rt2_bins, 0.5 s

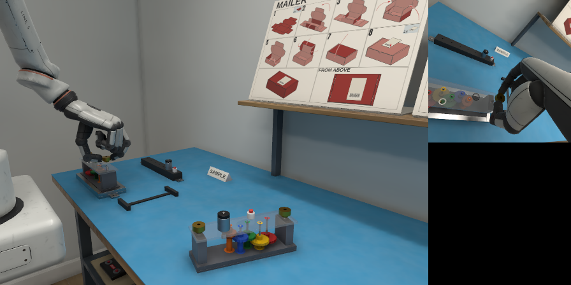R 391 274 100, 4 -1 -100, 94 -35 4, 9, tips 24 45 154, 25 86 156, 9 64 89, -14 60 80, -31 59 72. Base. Camera 93 -605 361, 61 76 -23, 78 -62 -1

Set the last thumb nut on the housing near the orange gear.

0 129 130 116 127 123 128 255 128 128 128 128 128 128 128 128 128 128 128 128 128 128 128 128 128 128
